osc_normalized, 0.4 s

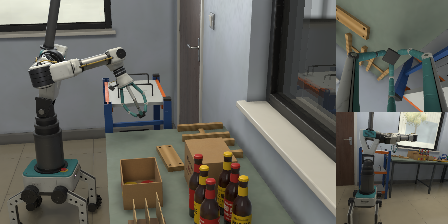R 591 -383 883, 44 -16 -88, -19 94 -27, 40, tips 0 -25 198, 23 12 199, -24 13 199. Base. Camera 809 -2407 1620, -4 94 -34, 100 4 -1

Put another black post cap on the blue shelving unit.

[-0.483, 0.267, 0.258, 0.129, 0.275, -0.043, 0.72, 0.000, 0.000, 0.000, 0.000, 0.006, 0.001, 0.001, 0.007, 0.000, 0.000, 0.000, 0.000]
